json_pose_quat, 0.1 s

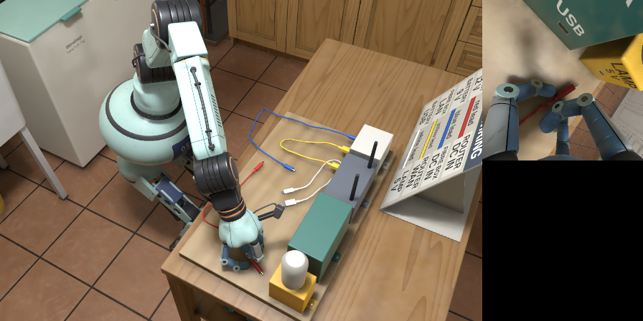R 517 -386 885, 42 -13 -90, 16 -96 21, 25, tips 0 -21 133, -17 -10 95, -18 11 133. Base. Camera 767 -814 1825, -35 55 -76, 86 51 -3
{"arm": {"position": [0.517, -0.386, 0.885], "rotation": [0.088, 0.969, 0.100, 0.207], "gripper": 0.025, "thumb": [0.000, -0.021, 0.133], "index": [-0.017, -0.010, 0.095], "middle": [-0.018, 0.011, 0.133]}, "base": [0.000, 0.000, 0.000]}

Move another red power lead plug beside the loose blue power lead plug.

{"arm": {"gripper": 0.021, "thumb": [0.000, -0.017, 0.138], "index": [-0.017, -0.010, 0.096], "middle": [-0.014, 0.008, 0.134]}}
